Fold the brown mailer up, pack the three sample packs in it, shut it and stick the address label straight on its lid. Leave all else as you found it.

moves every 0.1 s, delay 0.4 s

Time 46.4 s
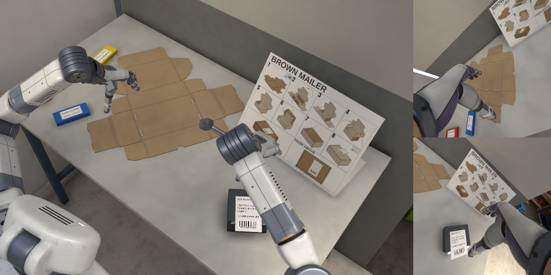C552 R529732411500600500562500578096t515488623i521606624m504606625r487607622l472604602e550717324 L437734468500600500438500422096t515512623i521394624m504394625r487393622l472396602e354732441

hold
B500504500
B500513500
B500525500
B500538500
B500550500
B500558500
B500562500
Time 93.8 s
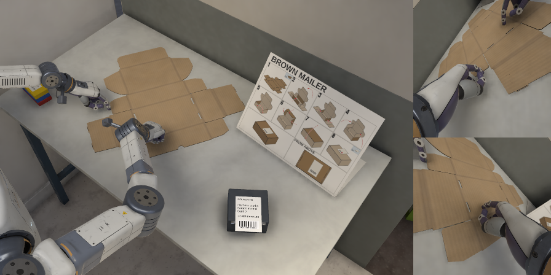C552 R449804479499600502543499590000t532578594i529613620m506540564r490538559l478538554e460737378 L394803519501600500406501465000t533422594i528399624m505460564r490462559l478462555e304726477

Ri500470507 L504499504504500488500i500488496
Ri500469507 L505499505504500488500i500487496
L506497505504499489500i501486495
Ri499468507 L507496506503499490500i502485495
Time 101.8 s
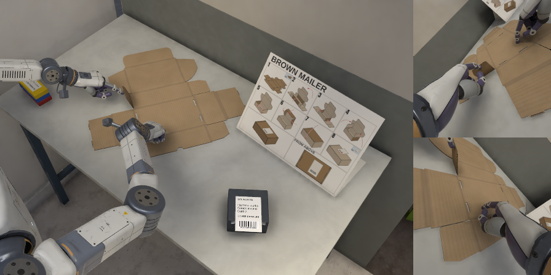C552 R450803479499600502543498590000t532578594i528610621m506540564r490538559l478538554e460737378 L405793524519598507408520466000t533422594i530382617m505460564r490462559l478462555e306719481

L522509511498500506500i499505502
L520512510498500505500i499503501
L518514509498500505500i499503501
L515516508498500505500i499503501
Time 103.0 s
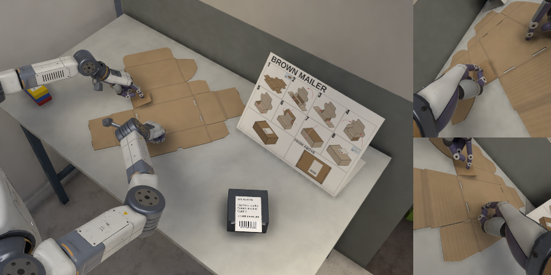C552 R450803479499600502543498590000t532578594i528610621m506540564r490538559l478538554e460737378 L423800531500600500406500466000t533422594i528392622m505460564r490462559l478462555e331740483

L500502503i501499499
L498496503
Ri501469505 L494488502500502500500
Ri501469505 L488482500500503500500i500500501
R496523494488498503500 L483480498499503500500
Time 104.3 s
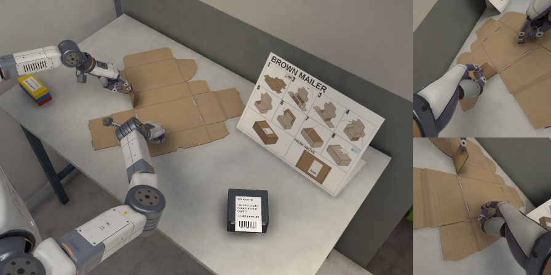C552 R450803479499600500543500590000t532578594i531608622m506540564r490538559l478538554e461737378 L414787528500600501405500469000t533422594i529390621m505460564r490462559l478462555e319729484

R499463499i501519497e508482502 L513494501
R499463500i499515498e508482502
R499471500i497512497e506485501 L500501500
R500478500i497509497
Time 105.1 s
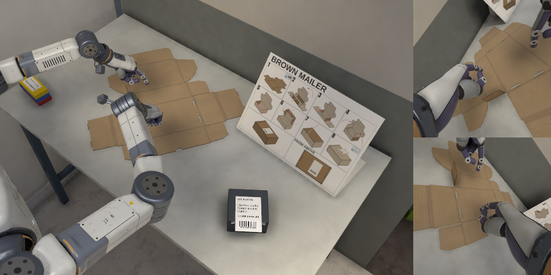C552 R449780478497600492542508590000t532578594i529604623m506540564r490538559l478538554e466724380 L429779529500600500405500469000t533422594i529390621m505460564r490462559l478462555e333734486

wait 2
L499499499
L499498498
hold
L500500499
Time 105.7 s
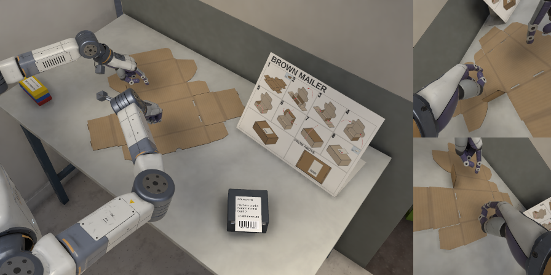C552 R449778477496600492542509590000t532578594i529609621m506540564r490538559l478538554e467723380 L429779529500600500405500469000t533422594i529390621m505460564r490462559l478462555e333734486

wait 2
R501500499
R502500498 L502500499500501500500 B500500502
R504500497500501500500 L506500497 B500500504
R506500496500502500500 L510500496500502500500 B500500507
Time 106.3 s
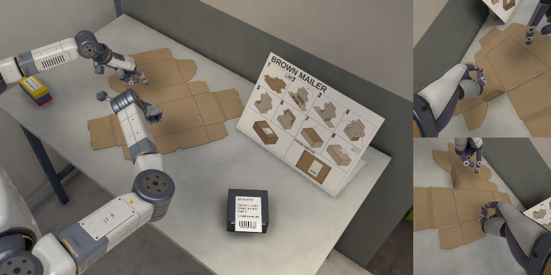C552 R449778477496600492542509590000t532578594i529609621m506540564r490538559l478538554e467723380 L429779528500600500405500469000t533422594i529390621m505460564r490462559l478462555e332733486

R509500494500502500500 L512501496500502500500 B500500510
R511500493500503500500 L515501495500502500500 B500500512
R513501491500503500500 L518500493500503500500 B500500515
R515501490500503500500 L521500492500504500500 B500500517
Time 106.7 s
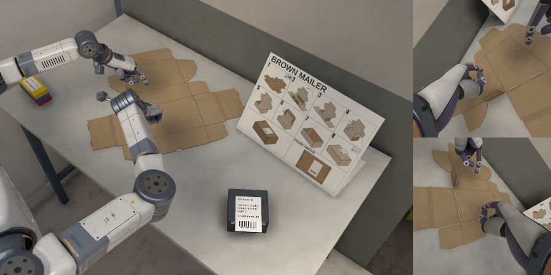C552 R449778477496600492542509590000t532578594i529609621m506540564r490538559l478538554e467723380 L429779528500600500405500470000t533422594i529390621m505460564r490462559l478462555e332734486

R516500488500504500500 L523500491500504500500 B500500519
R518500488500505500500 L525500490500504500500 B500500520
R518501487500504500500 L527500490500504500500 B500500522
R520501486500504500500e514498488 L529501489500505500500 B500500523
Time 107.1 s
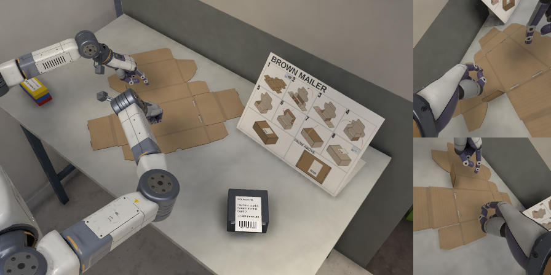C552 R449778477496600492542509590000t532578594i529609621m506540564r490538559l478538554e470723380 L429779528500600500405500470000t533422594i529390621m505460564r490462559l478462555e333735485

R520500486500505500500 L529500489500505499500 B500500524
R521499486500505500500 L529500489500505499500 B500500524
R520500486500505500500 L529500489500505500500 B500500524
R520500486500505500500 L528500489500505500500 B500500523
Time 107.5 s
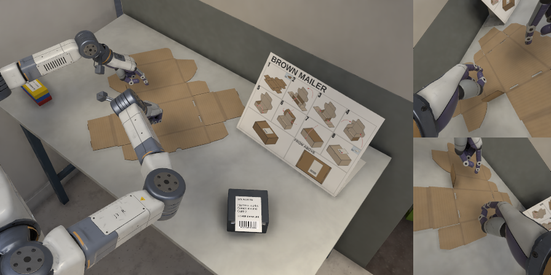C552 R449778477496600492542508590000t532578594i529609621m506540564r490538559l478538554e474724382 L429779528500600500405500470000t533422594i529390621m505460564r490462559l478462555e335738483

R519500486500504500500 L527500490500504500500 B500500522
R519500487499504500500 L526500490500504500500 B500500521
R517501488499504500500 L524500490500504500500 B500500520
R515500490500504500500 L522500492500504500500 B500500519
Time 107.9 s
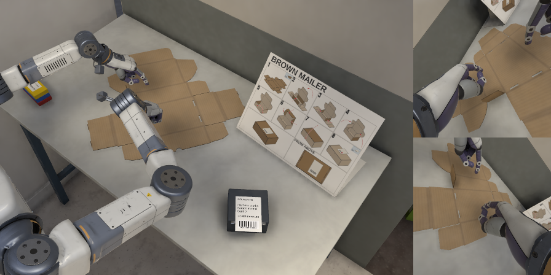C552 R449778477497600493542508590000t532578594i529609621m506540564r490538559l478538554e478724384 L429779528500600500405500470000t533422594i529390621m505460564r490462559l478462555e336740481

R514500490500503500500e510497490 L520500493500503500500 B500500517
R512500492500503500500 L517500494500503500500 B500500514
R510500493 L514500495 B500500511
R507500495500502501500 L511500496500502500500 B500500509
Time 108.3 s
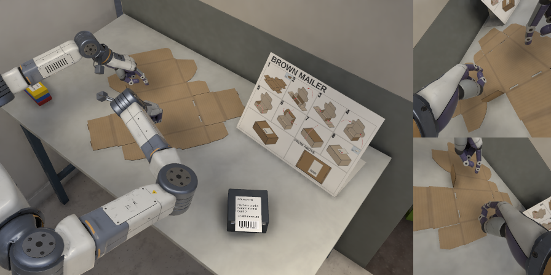C552 R449778477497600492542509590000t532578594i529609621m506540564r490538559l478538554e480724385 L429779528500600500405500470000t533422594i529390621m505460564r490462559l478462555e337740479

R506500497 L508500497 B500500506
R503500498 B500500503
L501500499
hold
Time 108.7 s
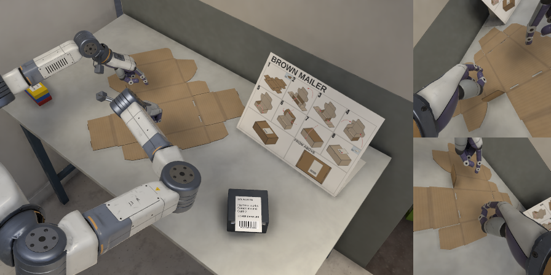C552 R449778477496600492542509590000t532578594i529609621m506540564r490538559l478538554e483724386 L429779528500600500405500470000t533422594i529390621m505460564r490462559l478462555e338740478

hold
hold
Lt500501502i499501500
Lt499515515i497501501m500502511r500501503l500501500
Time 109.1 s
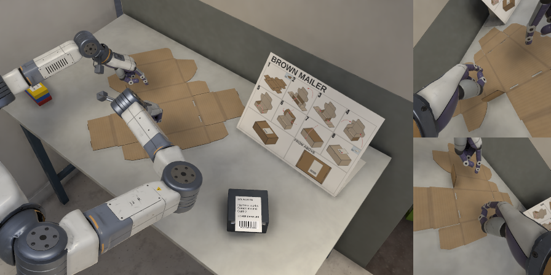C552 R449778477496600492542509590000t532578594i529609621m506540564r490538559l478538554e483724386 L429779528500600500405500470000t533422594i529390621m505460564r490462559l478462555e338740477

Lt493544530i495503502m500489540r500502526l502504514
Lt487571529i494504503m499459557r497474558l499495540
Lt487568516i495504502m499435547r497445559l495461552
Lt488551500i497502501m499444522r498437535l490432533
Lt493526495l496442509
Lm500489499r501483499l499472495
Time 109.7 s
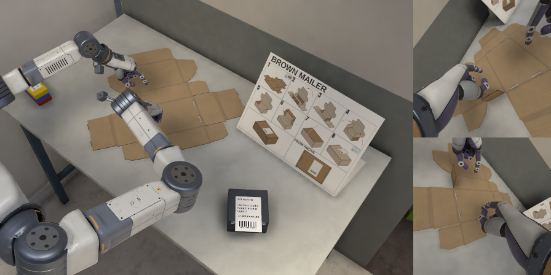C552 R449778477496600492542509590000t532578594i529609621m506540564r490538559l478538554e483724386 L429779528500600500405500470007t530447617i525391623m505459591r490466574l480466563e338740477

Lr500488498l501490495
Ll500494497
Ll499496498
Ll500498499
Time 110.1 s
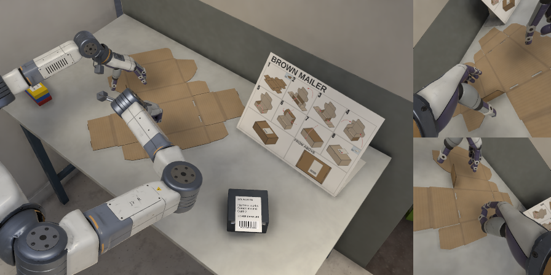C552 R449778477496600492542509590000t532578594i529609621m506540564r490538559l478538554e483724386 L429779528500600500405500470096t516510624i521394624m504397626r488403623l472403606e338740477

hold
Ll500499500
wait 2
L500501500t500498501i500502501m500501500r500502500l500501501
L500505499502500501500t500491501i500509501m500505500r500505500l500504502
L500511499505500502500r500505500
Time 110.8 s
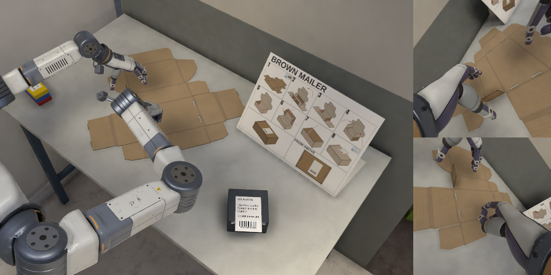C552 R449778477496600492542509590000t532578594i529609621m506540564r490538559l478538554e483724386 L429779528500600500405500470096t515512623i521394624m504394625r488393621l472396602e338740477

L500517498508500502500t500494501m500505500r500505500l500502501
L500521497511501503500i500505500m500505500r500505500
L500523497512501504500i500506500m500505500r500505500
L500523497511500503500i500506500m500505500r500505500l500497498
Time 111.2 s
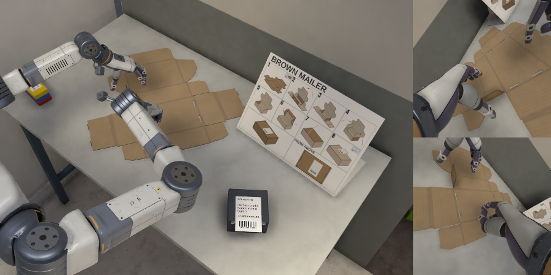C552 R449778477496600492542509590000t532578594i529609621m506540564r490538559l478538554e483724386 L429780528499600502405500470095t515508624i521400626m504397625r488397621l472399604e338740477

L500520498509500503500t500500499i500505500m500505500r500505500
L499515498507500502500t500498499i500506500m500505500r500505500l500496498
L500507499504500501500t500497500i500506500m500505500r500505500
Lt500496500i500506500m500505500r500505500
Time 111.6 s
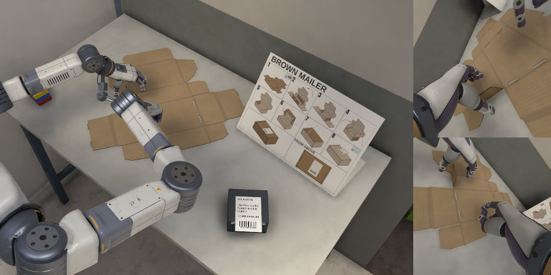C552 R449778477496600492542509590000t532578594i529609621m506540564r490538559l478538554e483724386 L429789528495598516405500470083t515503625i521408625m504403625r488403621l472400605e336743475

Lt500495500i500506500m500505500r500505500
Li500505500m500505500r500505500
Lt500496500i500505500m500505500r499505500
Lt500496500i500505500m500505500r499505500
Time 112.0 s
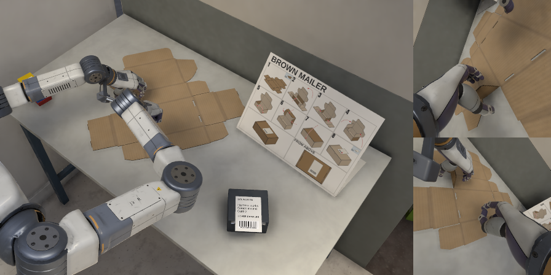C552 R449778477496600492542509590000t532578594i529609621m506540564r490538559l478538554e483724386 L428794527492597525405500470074t515501624i521415625m504409625r488409621l472396602e335746473

Lt500496500i500505500m500505500r500505500
Lt500496500i500505500m500505500r500505500
Lt500496500i500505500m500505500r500505500
Lt500496500i500505500m500505500r500505500
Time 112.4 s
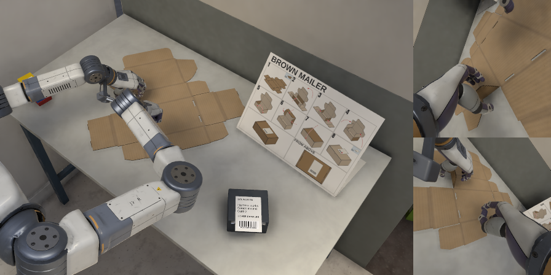C552 R449778477496600492542509590000t532578594i529609621m506540564r490538559l478538554e483724386 L428794527492597525405500470061t515495625i521422625m504416625r487416621l472396602e335746473

Lt500496500i500504500m500505500r500505500
Lt500496500i500505500m500505500r500505500
Lt500496500i500504500m500505500r500505500
Lt500496500i500504500m500505500r500505500
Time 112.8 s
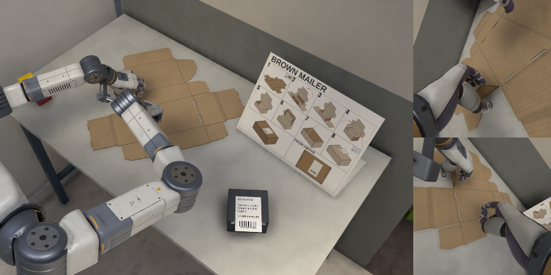C552 R449778477496600492542509590000t532578594i529609621m506540564r490538559l478538554e483724386 L428794527492597525405500470050t515490625i521428625m504422625r487422621l472396602e335746473

Lt500496500i500505500m500505500r500505500
Lt500496500m500505500r500505500
Lt500496500i500505500m500505500r500505500
Lt500496500i500505500m500505500r500505500
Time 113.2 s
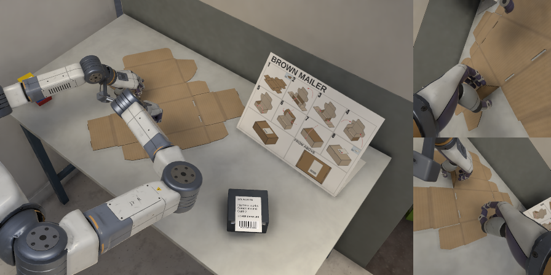C552 R449778477496600492542509590000t532578594i529609621m506540564r490538559l478538554e483724386 L428794527492597525405500470040t515486625i521433625m504428625r488428621l472396602e335746473

Lt500496500i500505500m500505500r500505500
Lt500495500i500505500m500505500r500505500
Lt500495500i500505500m500505500r500505500
Lt500495500i500505500m500505500r500505500
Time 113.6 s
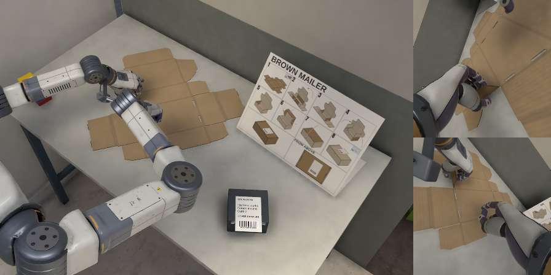C552 R449778477496600492542509590000t532578594i529609621m506540564r490538559l478538554e483724386 L428794527492597525405500470031t515482625i521438625m504434625r488434621l472396602e335746473

Lt499495500i500505500m500505500r500505500
Lt499495500i500505500m500505500r500505500
Lt500495500m500505500r500505500
Lt500495500m500505500r500505500
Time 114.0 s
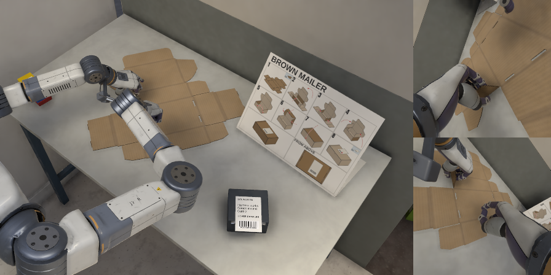C552 R449778477496600492542509590000t532578594i529609621m506540564r490538559l478538554e483724386 L428794527492597525405500470018t516476625i521445626m504441625r488441622l472396602e335746473

Lt500495500m500504500
Lt500495500
Lt500495500
Lt500499500i500501500r500502500
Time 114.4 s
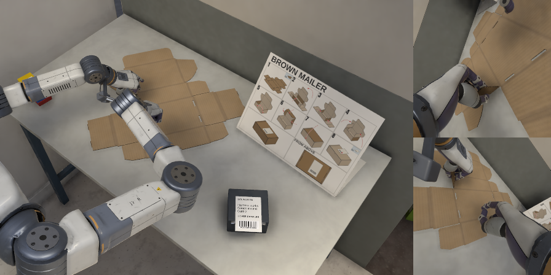C552 R449778477496600492542509590000t532578594i529609621m506540564r490538559l478538554e483724386 L428794527492597525405500470008t515471625i521449626m504446626r488446622l472396602e335746473

Lt501489496i499508497m500503498r500504500
Lt502479491i498515494m500506497r500504500l500501501
Lt503471486i498519491m500508495
Lr501505498
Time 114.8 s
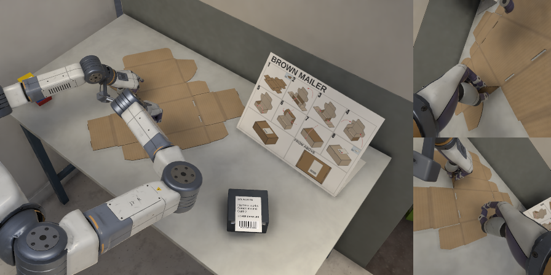C552 R449778477496600492542509590000t532578594i529609621m506540564r490538559l478538554e483724386 L428794527492597525405500470002t515466625i521449626m504449626r488449622l472396602e335746473

L500500500m501507496r501506497
Lt504473488
hold
Lm501506497
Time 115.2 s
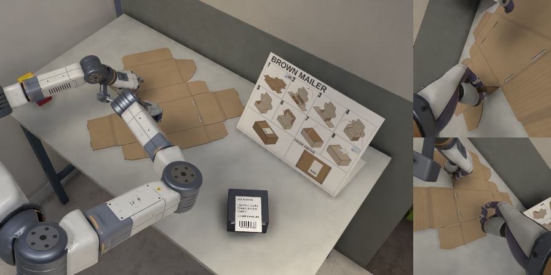C552 R449778477496600492542509590000t532578594i529609621m506540564r490538559l478538554e483724386 L428794527492597525405500470000t515464624i520451625m503451624r487451622l472397603e335746473

hold
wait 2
L500499500
hold
hold
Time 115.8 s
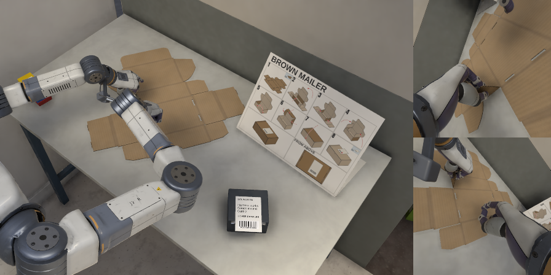C552 R449778477496600492542509590000t532578594i529609621m506540564r490538559l478538554e483724386 L428794527492597525405500470000t515464624i520452625m504451624r487452622l472397603e335746473

R500499499 L499500500500501500500
R499496494 L494500502500504500500
R498494486501499500500 L488500503500508500500
R495498470501498499500 L482500504500512500500
R492504456502497499500 L477500503500516500500
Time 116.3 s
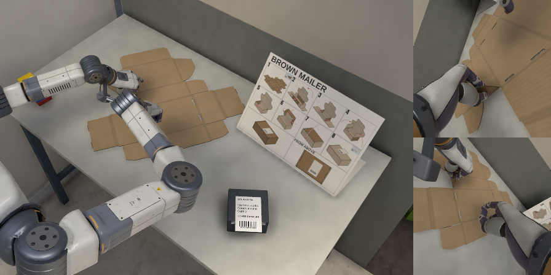C552 R449778477496600492542509590000t532578594i529609621m506540564r490538559l478538554e483724386 L428794527492597524404500470000t515464624i520452625m504451624r487452622l472397603e335746473

R490508449502497499500 L474499501500516500500
R491509448502497499500e518506466 L474499498500515500500t501474488i498520491
R490510448501497499500e516505467 L483500496500516500500
R490509448501497499500e514505467 L494500494500518500500
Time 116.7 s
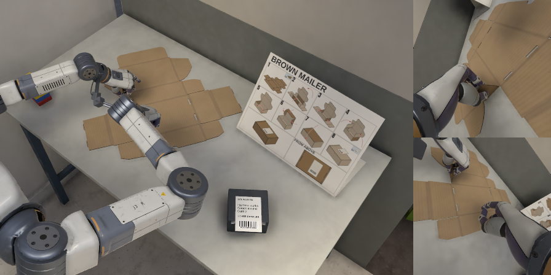C552 R447777466497600494539507592000t532578594i529609621m506540564r490538559l478538554e489725378 L422794529497597525401500487000t516463624i520450625m505452624r488455621l472397603e329745474

R490510450501498500500 L505500493500519500500m500504498r500500501
R489510452502498500500 L511500493500519500500
R484511458 L515500492499518500500
R477511467501501499500 L515500492500518501500
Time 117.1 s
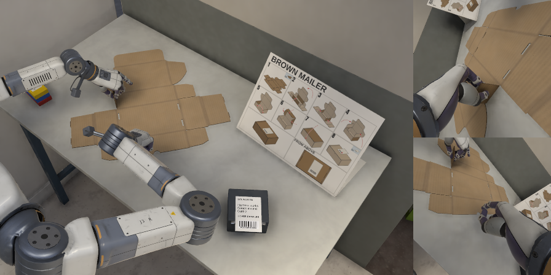C552 R443781445499600497536503593000t532578594i529609621m506540564r490538559l478538554e495728364 L415794527503597526400500510000t517463624i522450625m505453624r488456620l472397603e322743475

R469514479500503499500e487520510 L515500492500519500500
R462515488500505500500e479524523 L514500493500519500500t499473487r500501499
R456517496500507500500e470530532 L513500494499519500500
R454517500500508500500e462533534 L512500493500518500500
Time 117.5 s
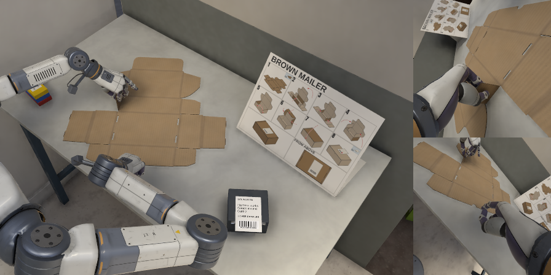C552 R436785427499600500535500594000t532578594i528609621m506540564r490538559l478538554e496734355 L420793524509597524407500535000t517463624i522450625m504453624r488455621l472397603e329743476

R459514502500507500500e463527530 L512500492500518500500
R468510502500505500500 L512500490500518501500
R483506502500503500500 L513500489500515501500
L513500489500511501500
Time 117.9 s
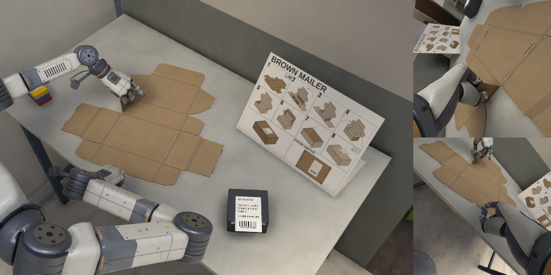C552 R420792424500600500543500590000t532578594i528609621m506540564r490538559l478538554e485745366 L426794521516596521419500559000t517463624i522450625m504453624r488455621l472397603e339741477

L508500494500506500500t498474488m500503498
hold
hold
hold
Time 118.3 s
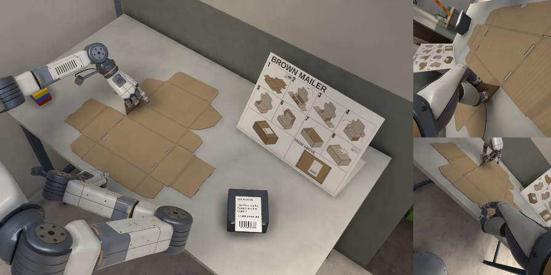C552 R411794425500600500548500588000t532578594i528609621m506540564r490538559l478538554e477751372 L431794517519597518433500574000t517463624i522450625m504453624r488455621l472397603e347739477

hold
Lt498480492i497515493m501503499
Lt499493498i499505498m500501500r500501500
Lt500501500i500499500m500499500r500499500
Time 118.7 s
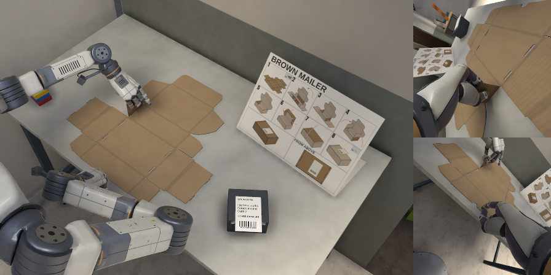C552 R411794425500600500548500588000t532578594i528609621m506540564r490538559l478538554e477751372 L432794516520597517435500576000t516463624i522450625m504452624r487455621l472397603e349739476

Lt499503500i498497501m499497500r500496500
L500500500t499505500i500495501m500494501
Lt499514500i500481500m500486500r500483501l500499500
Lt499512500i499484499m500488500r499479502
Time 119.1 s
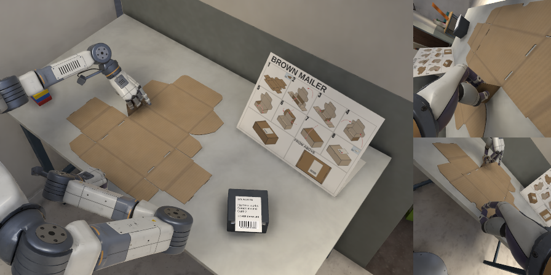C552 R411794425500600500548500588000t532578594i528609621m506540564r490538559l478538554e477751372 L432794516520597517435500576000t517465624i523449626m504452625r487454621l472397603e349739476

Lt499505500i499488498m500488500r500483501l500499499
Lt499498500i499497499m500493501r500493500
hold
Ll500498499
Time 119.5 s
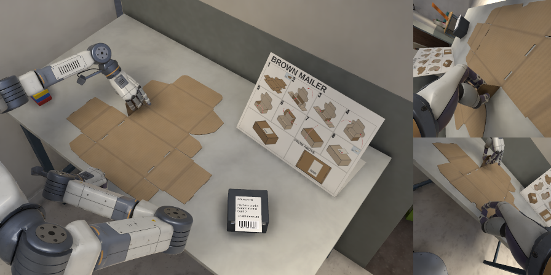C552 R411794425500600500548500588000t532578594i528609621m506540564r490538559l478538554e477751372 L432794516520597517435500576017t516473624i522440627m504442625r487444622l472397603e349739476

Ll499500500
Ll500502501
Ll500505503
L500498500
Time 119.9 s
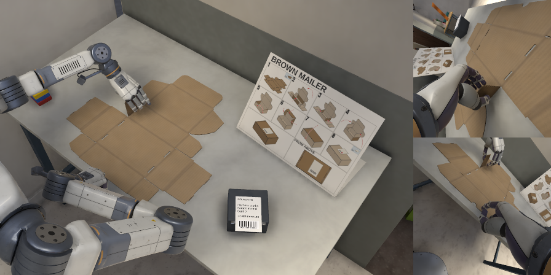C552 R411794425500600500548500588000t532578594i528609621m506540564r490538559l478538554e477751372 L432794516520597517435500576027t515474624i521433626m504433625r487433622l472399604e349739476

L500490500l501508504
L500480500l501507503
L500470498500500501500l501509502
L500466495499500502500l500508501
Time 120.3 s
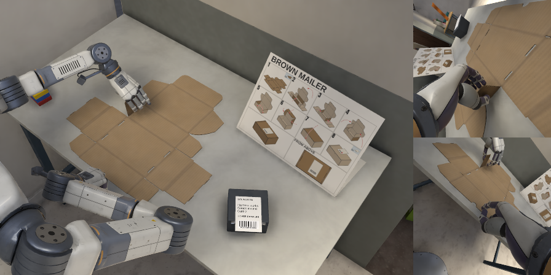C552 R411794425500600500548500588000t532578594i528609621m506540564r490538559l478538554e477751372 L432793516520597517435500576026t515474624i521433626m504433625r487433622l472402606e349739476

L502473489497499506500l500509501
L503483482496498509500l500509500e504489505
L505493475495498512500l500508500
L505499472494498513500l500508500
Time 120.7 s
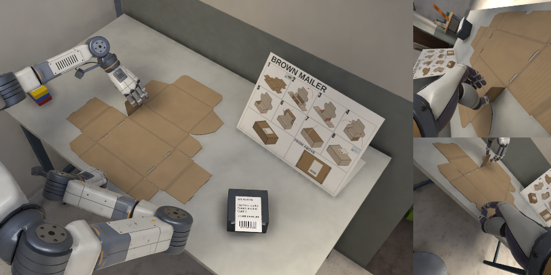C552 R411794425500600500548500588000t532578594i528609621m506540564r490538559l478538554e477751372 L432783515519597517435499576026t515474624i521433626m504433625r487433622l473413609e347736478

L505502475495499512500l500508500
L504502481496499509500
L502500490498499505500
L500500496
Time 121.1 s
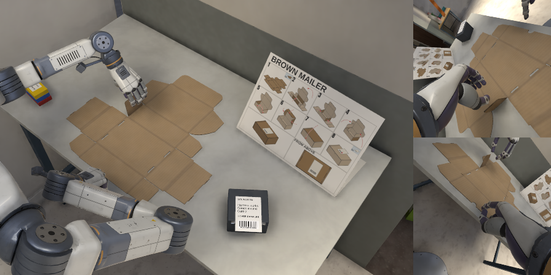C552 R411794425500600500548500588000t532578594i528609621m506540564r490538559l478538554e477751372 L433778507505599511433495574026t515474624i521433626m504433625r487433622l472423609e349733479

hold
hold
Li500499500
Lt515495500i500487501m500495502r500498500
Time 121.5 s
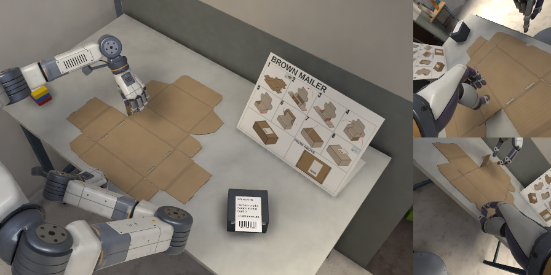C552 R411794425500600500548500588000t532578594i528609621m506540564r490538559l478538554e477751372 L434779500494600507433491574026t515474624i521433626m504433625r487433622l472430609e353732479

Lt539476492i502461497m500472504r499485502l499496500
Lt550456477i504438482m500440496r498464500l494481498
Lt536443462i505442473m501427480r496439486l490464490
Lt503442455i503467480m501449478r497443478l490457480
Lt490462470i501487489m501477484
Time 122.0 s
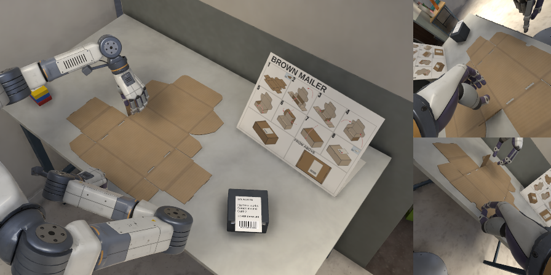C552 R411794425500600500548500588000t532578594i528609621m506540564r490538559l478538554e477751372 L434779500494600507433491574027t518473624i521430626m504432626r487432622l472430609e353732479

Lt490482485i501494494m500492493l499489492
Lt495497500i501500500m500503502r499495495l500498497
Lt495508510i502509508m500550520r501521513l501507505
Lt489515516i502524518m501598499r504577513l506545513
